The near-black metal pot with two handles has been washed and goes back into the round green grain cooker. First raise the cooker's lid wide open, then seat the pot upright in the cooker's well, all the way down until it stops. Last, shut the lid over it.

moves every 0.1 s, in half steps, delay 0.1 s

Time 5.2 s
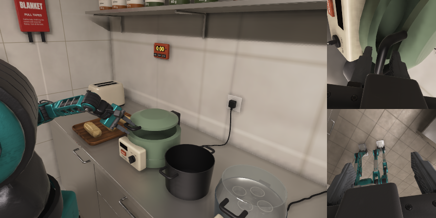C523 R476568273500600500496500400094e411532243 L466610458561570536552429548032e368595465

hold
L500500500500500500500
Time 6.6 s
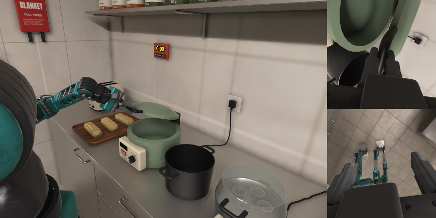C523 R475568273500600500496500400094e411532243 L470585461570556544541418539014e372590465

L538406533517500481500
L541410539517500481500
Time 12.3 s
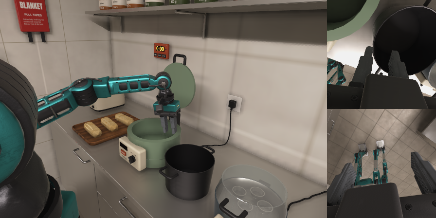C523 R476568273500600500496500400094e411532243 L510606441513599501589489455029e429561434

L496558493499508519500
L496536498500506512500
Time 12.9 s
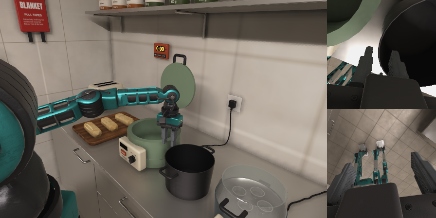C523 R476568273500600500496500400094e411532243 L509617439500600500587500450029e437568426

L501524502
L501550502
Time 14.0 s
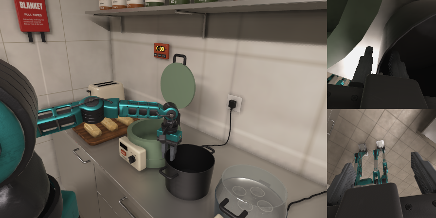C523 R476568273500600500496500400094e411532243 L509635440500600500587500450029e436576429

hold
hold
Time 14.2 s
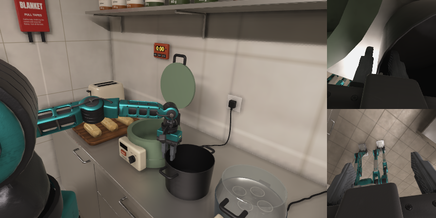C523 R476568273500600500496500400094e411532243 L509635440500600500587500450023e436576429

hold
hold
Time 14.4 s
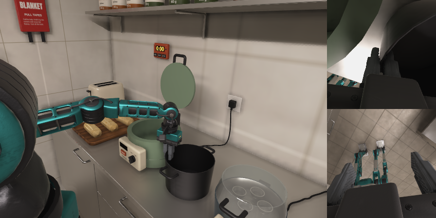C523 R476568273500600500496500400094e411532243 L509635440500600500587500450010e436576429

hold
hold
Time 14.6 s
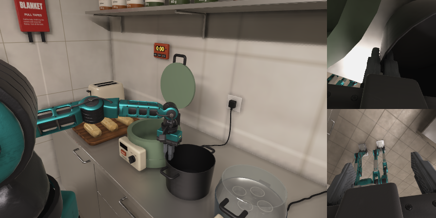C523 R476568273500600500496500400094e411532243 L509635440501600499586499450009e436576429

L500474500498500497500
L502442499494498490500
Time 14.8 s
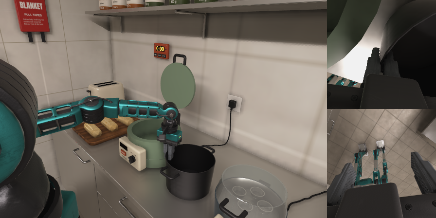C523 R476568273500600500496500400094e411532243 L509635440501600499586499450009e436576429

L500414493492492486500
L501396486494488485500e473444521
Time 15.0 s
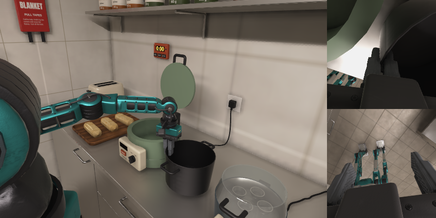C523 R476568273500600500496500400094e411532243 L509627440504600497587495451009e434573431

L499392482497484490500e481444504
L494394482497478495500e490452494
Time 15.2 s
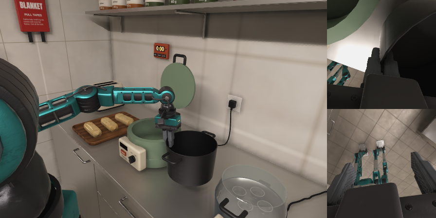C523 R476568273500600500496500400094e411531243 L509616438509600497589491456009e431567433

L492398482498472497500e491454489
L487400482498470497500e490454487
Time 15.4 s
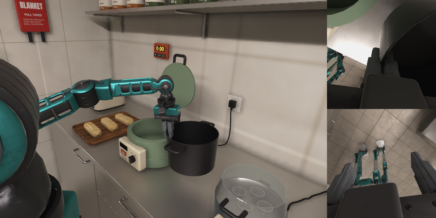C523 R476568273500600500496500400094e411531243 L508604436509600497593490465009e430562432

L480416489498468497500
L474436499498466497500
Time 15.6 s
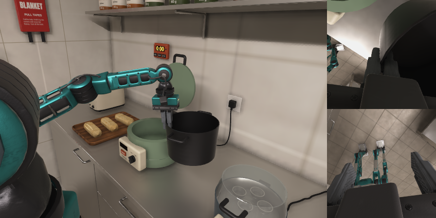C523 R476569273500600500496500400094e411532243 L506594434510599498597490477009e430556430

L467460510499466498500
L461478513499466498500
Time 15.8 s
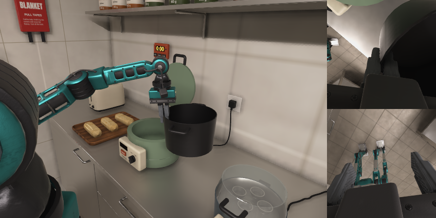C523 R476568273500600500496500400094e411532243 L503588435510599499599490491009e427553431

L461490516500466496500
L460496519500466496500
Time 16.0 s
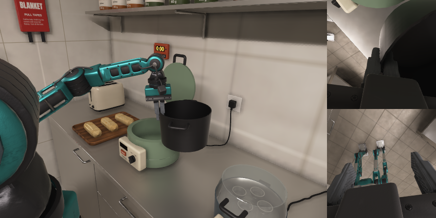C523 R476568273500600500496500400094e411532243 L498587436510600501599490504009e423551435

L461498520499466498500
L464498521499464498500
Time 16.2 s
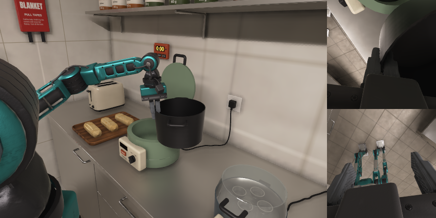C523 R476568273500600500496500400094e411532243 L494587439510599502598490518009e418551440

L466498522501464497500
L467498524501466497500
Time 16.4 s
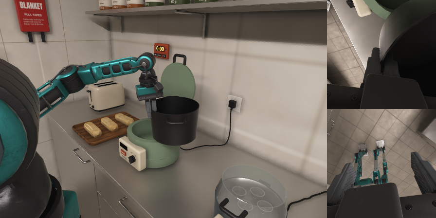C523 R476568273500600500496500400094e411532243 L490587441509599503594490532009e414551443

L471498526501466497500
L474500527501466497500e473498518
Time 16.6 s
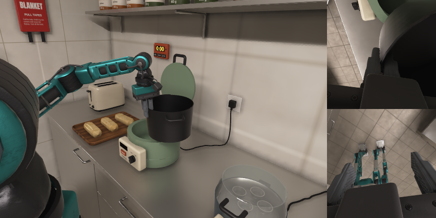C523 R476568273500600500496500400094e411532243 L486587444509599505589490544009e411552446

L480502530501466497500
L484504532501466497500
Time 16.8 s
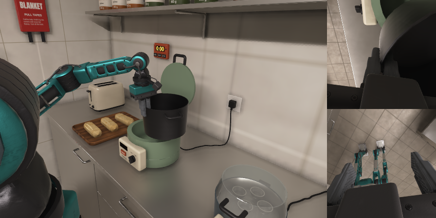C523 R476568273500600500496500400094e411531243 L484588447508600506582490556009e408552448

L485506539503464498500
L489506541505466497500e494516513
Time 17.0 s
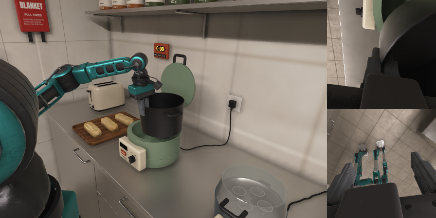C523 R476568273500600500496500400094e411531243 L482589451507600506574490567009e407552449

L494506541502468496500
L496508541501468497500
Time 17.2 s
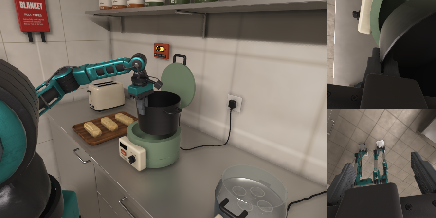C523 R476568273500600500496500400094e411531243 L481590456507599508564489576009e406554450

L497506534503474498500
L498502524503484498500
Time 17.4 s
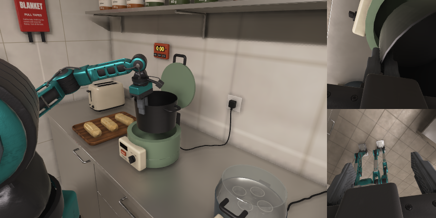C523 R476568273500600500496500400094e411531243 L481591460506599509554490584009e406555451

L500498512503492498500
hold
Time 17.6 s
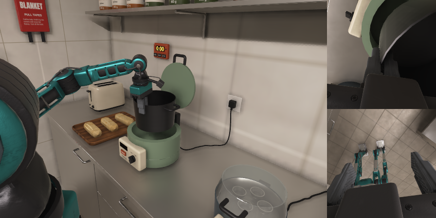C523 R476568273500600500496500400094e411531243 L480591462506599509550489586009e406555451

hold
hold
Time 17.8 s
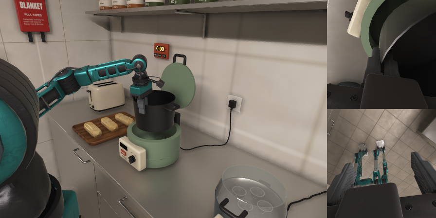C523 R476568273500600500496500400094e411531243 L480592463505599509549489586009e406556451

hold
L500496500503500498500
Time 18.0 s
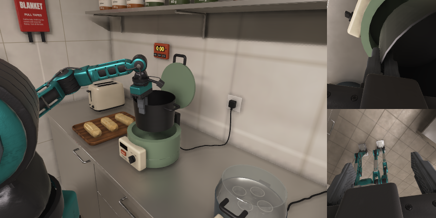C523 R476568273500600500496500400094e411531243 L480592463505599509549489586009e406556451

hold
hold
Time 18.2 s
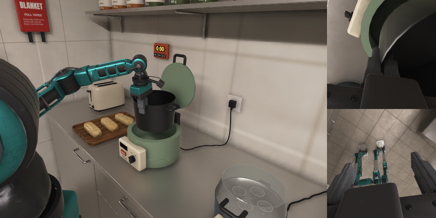C523 R476568273500600500496500400094e411531243 L480592462506599510549489586009e406555451

L502522496502500499500
L502548492501500502500
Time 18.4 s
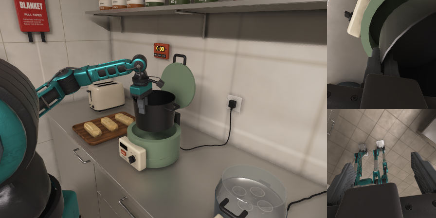C523 R476568273500600500496500400094e411531243 L481592462506599510549489586009e406556451

L501564495
L502568499e494536517
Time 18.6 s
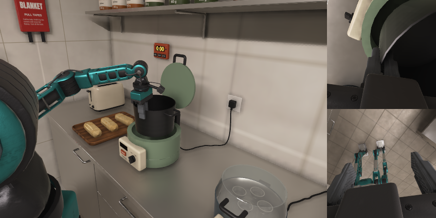C523 R476568273500600500496500400094e411531243 L481599461504599509549490586009e406558452

L498570501e491534517
L498568501e492532514
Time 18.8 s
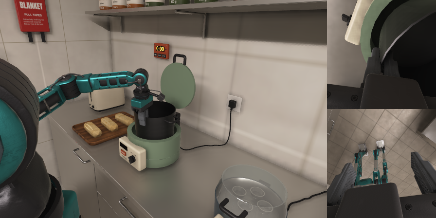C523 R476568273500600500496500400094e411531243 L481607461504599509549490586009e406562454

L499552498e497530511
L500536500
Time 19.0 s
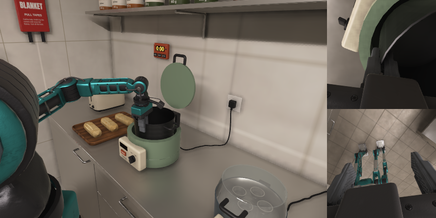C523 R476568273500600500496500400094e411531243 L481615461504600509549490586009e405565455

L500522500
L500514500
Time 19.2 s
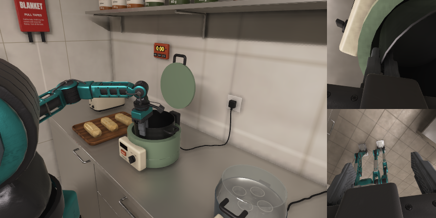C523 R476568273500600500496500400094e411531243 L481619461504600509549490586009e405568456

L500506500
hold
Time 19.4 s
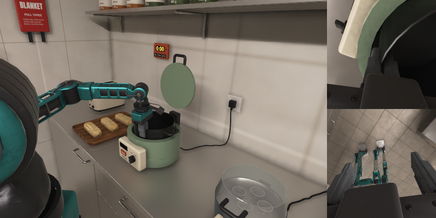C523 R476568273500600500496500400094e411531243 L481620461504599509549490586009e405568456

hold
hold
L501502502500500500517
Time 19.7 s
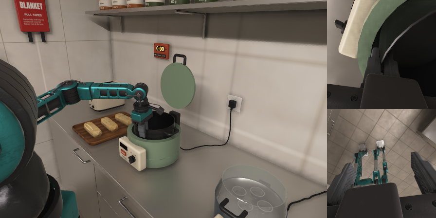C523 R476568273500600500496500400094e411531243 L481620461505599509549490586009e404568456

L501500502
hold
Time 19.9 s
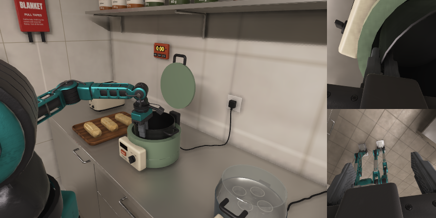C523 R476568273500600500496500400094e411531243 L481620461504600509549490587009e405568456

L500498500
L500496500
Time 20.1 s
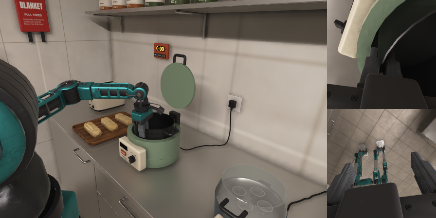C523 R476568273500600500496500400094e411531243 L481620462504600509549490586019e405568456

L500492500
L500470500502500499500
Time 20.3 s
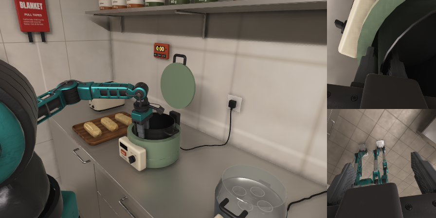C523 R476568273500600500496500400094e411531243 L481620462504599509549490586026e405568456

L501444502503500498500
L505420504508502493500
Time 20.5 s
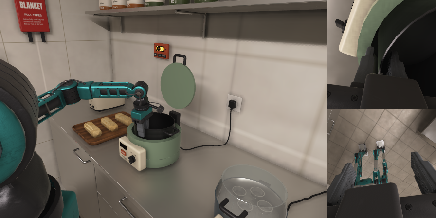C523 R476568273500600500496500400094e411531243 L481617462505599510549489586026e405568456

L509408511514504487500
L513420522519506482500
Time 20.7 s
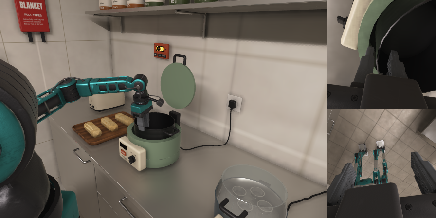C523 R476568273500600500496500400094e411531243 L481608462507599512550486586026e404565456

L518440531523508480500
L520454535526508478500
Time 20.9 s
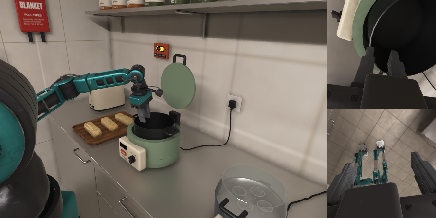C523 R476568272500600500496500400094e411531243 L483599464515597519550476583026e403563456

L523456535526508478500
L522456534526508478500
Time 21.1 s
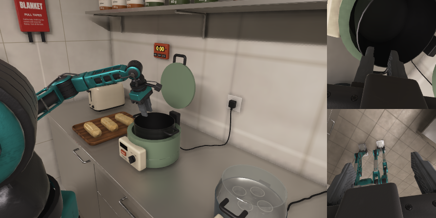C523 R476568273500600500496500400094e411531243 L485593468523593528550464579026e401563456

L522456534527508475500e479498508
L520456535527508475500
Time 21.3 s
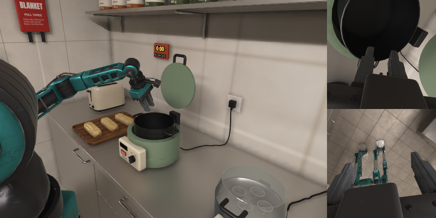C523 R476568273500600500496500400094e411531243 L487588472532588536549452573026e400563457

L519456533525508476500
L521456532525508476500
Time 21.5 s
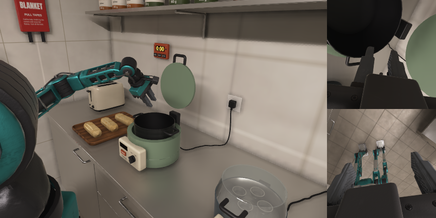C523 R476568273500600500496500400094e411532243 L490583476542580544546440566026e397563458

L522454534526508478500
L521452532526508478500
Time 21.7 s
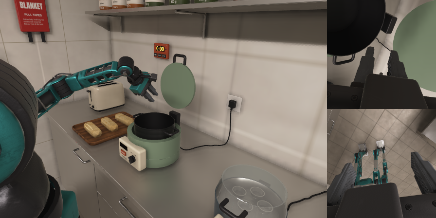C523 R476568273500600500496500400094e411532243 L492578479550571549542430558026e395564459

L518454531527508475500
L518454531527508475500
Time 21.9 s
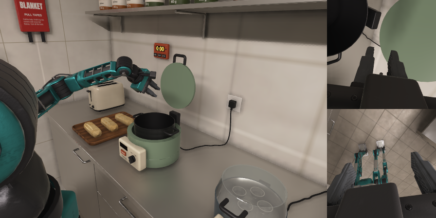C523 R476568273500600500496500400094e411532243 L494573483557561554537421549026e394565460

L518452531525508476500
L520452530526508478500
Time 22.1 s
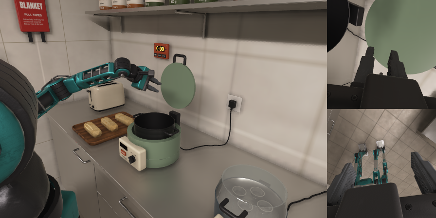C523 R476568273500600500496500400094e411532243 L496568487565549558530413540026e392567461

L520452530526508478500
L519452528525508476500
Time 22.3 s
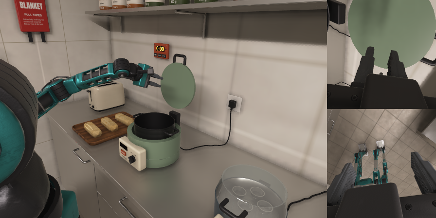C523 R476568273500600500496500400094e411532243 L499562490570537560524407530026e391568461

L517452529527508475500
L519450528527508475500
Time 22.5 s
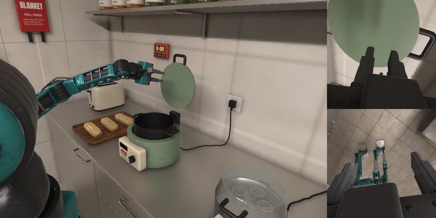C523 R476568273500600500496500400094e411532243 L501557493575525561516403520026e391569462

L523446528525508476500
L531442528526508478500e515486494
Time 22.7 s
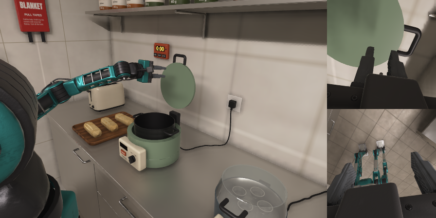C523 R476568273500600500496500400094e411532243 L503551496579511561507401509026e391570462

L535442528525508479500
L529452522519506482500
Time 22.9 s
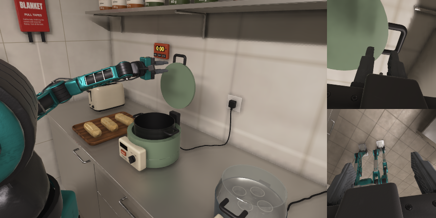C523 R476568273500600500496500400094e411531243 L506545500581498559498400499026e392569461

L522466515514504487500
L511480507
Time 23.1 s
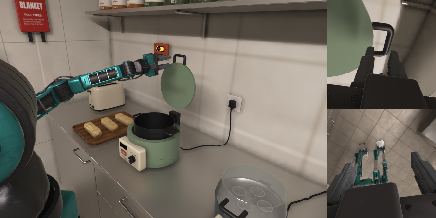C523 R476568273500600500496500400094e411531243 L510539502582488556491401492026e395567460

hold
L500500500499500498500
